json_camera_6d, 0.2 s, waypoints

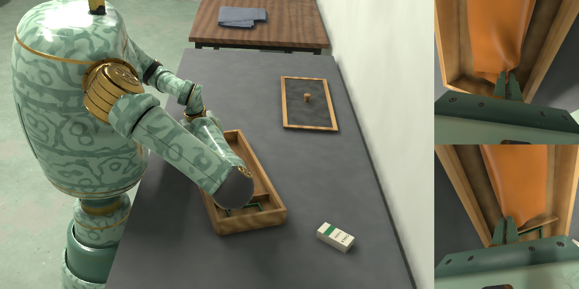R 13 126 1327, 20 77 60, 94 -32 9, 5. L -40 12 1495, 20 78 60, -94 32 -10, 7. Base. Camera 897, 2 -82 -57
{"right": {"position": [0.013, 0.126, 1.327], "rotation": [-0.259, -0.551, 0.793, 0.945, -0.316, 0.089], "gripper": 0.005}, "left": {"position": [-0.040, 0.012, 1.495], "rotation": [0.270, 0.542, -0.796, -0.941, 0.322, -0.101], "gripper": 0.007}, "base": [0.000, 0.000, 0.000]}

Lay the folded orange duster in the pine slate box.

{"right": {"position": [0.013, 0.127, 1.327], "rotation": [-0.259, -0.551, 0.793, 0.944, -0.317, 0.088], "gripper": 0.036}, "left": {"position": [-0.040, 0.012, 1.495], "rotation": [0.270, 0.546, -0.793, -0.941, 0.324, -0.097], "gripper": 0.036}, "base": [0.000, 0.000, 0.000]}
